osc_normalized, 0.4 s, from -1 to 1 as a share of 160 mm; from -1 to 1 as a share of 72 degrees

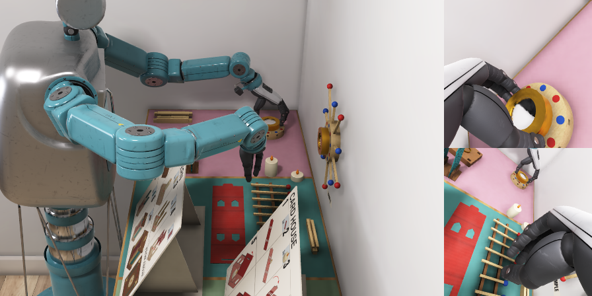R 490 -269 191, 0 0 -100, 45 89 0, 12, tips 15 33 125, 21 60 125, 4 60 125. L 668 245 42, 0 1 -100, -98 21 0, 62, tips 17 -10 124, 20 -87 126, 3 -85 125. Base. Camera 191 -1539 1067, 15 84 -52, 99 -17 1

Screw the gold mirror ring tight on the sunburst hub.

[0.000, 0.000, 0.000, 0.000, 0.000, 0.000, 0.75, 0.000, 0.000, 0.000, 0.000, 0.000, 0.000, 0.000, 0.000, 0.000, 0.002, -0.002, 0.002, 0.002, -0.004, -0.410, 0.03, -0.007, 0.000, 0.000, 0.000, 0.000, 0.000, 0.000, 0.000, 0.000, 0.000, 0.000, 0.000]
